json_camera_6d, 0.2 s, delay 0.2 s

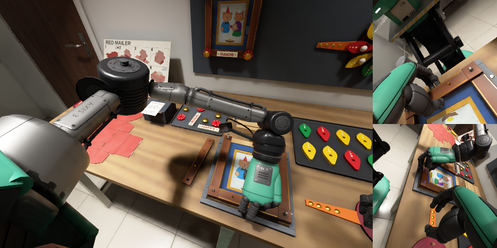R 370 190 289, 7 74 67, -77 -39 51, 35, tips 15 22 124, 24 72 125, 7 72 125, -10 40 66, -21 39 60. L 157 204 418, 8 75 66, 36 -64 68, 22, tips 16 -27 124, 24 -64 125, 6 -65 125, -10 -43 56, -22 -42 51. Base. Head 30 35. Camera 481, -7 -74 -67
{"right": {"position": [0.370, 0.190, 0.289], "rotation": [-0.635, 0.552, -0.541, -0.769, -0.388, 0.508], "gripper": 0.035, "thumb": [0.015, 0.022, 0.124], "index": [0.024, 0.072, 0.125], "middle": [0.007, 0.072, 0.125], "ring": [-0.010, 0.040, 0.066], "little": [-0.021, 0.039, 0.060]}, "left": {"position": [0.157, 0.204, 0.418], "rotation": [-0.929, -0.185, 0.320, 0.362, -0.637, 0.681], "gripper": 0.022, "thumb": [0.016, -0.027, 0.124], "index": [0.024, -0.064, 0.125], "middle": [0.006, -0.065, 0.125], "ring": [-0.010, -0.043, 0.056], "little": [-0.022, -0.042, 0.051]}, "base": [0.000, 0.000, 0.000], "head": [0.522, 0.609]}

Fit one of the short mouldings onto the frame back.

{"right": {"position": [0.370, 0.190, 0.289], "rotation": [-0.635, 0.552, -0.540, -0.769, -0.388, 0.508], "gripper": 0.035, "thumb": [0.015, 0.021, 0.124], "index": [0.024, 0.072, 0.125], "middle": [0.006, 0.071, 0.125], "ring": [-0.010, 0.040, 0.066], "little": [-0.021, 0.039, 0.060]}, "left": {"position": [0.157, 0.207, 0.419], "rotation": [-0.929, -0.185, 0.320, 0.362, -0.637, 0.680], "gripper": 0.009, "thumb": [0.015, -0.028, 0.124], "index": [0.024, -0.063, 0.125], "middle": [0.007, -0.063, 0.125], "ring": [-0.010, -0.043, 0.055], "little": [-0.022, -0.042, 0.051]}, "base": [0.000, 0.000, 0.000], "head": [0.522, 0.608]}
